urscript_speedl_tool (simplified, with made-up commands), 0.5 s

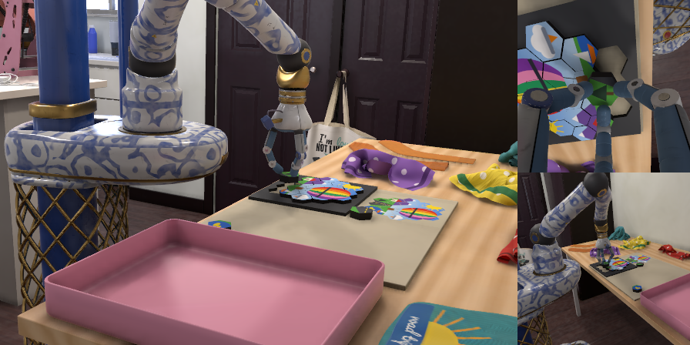R 80 318 1308, 1 100 0, -38 1 93, 27, tips 0 -23 145, 19 10 145, -18 10 145. Base. Camera 382, 1 24 97, 100 -3 0

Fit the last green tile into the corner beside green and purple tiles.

speedl(in_tool([-0.061, 0.090, 0.013, -0.01, 0.00, -0.34]), a=5)
rq_move(233)
set_thumb([0.000, 0.008, -0.006])
set_index([-0.008, -0.004, -0.006])
set_middle([0.008, -0.004, -0.006])
set_base([0.000, 0.000, 0.000])
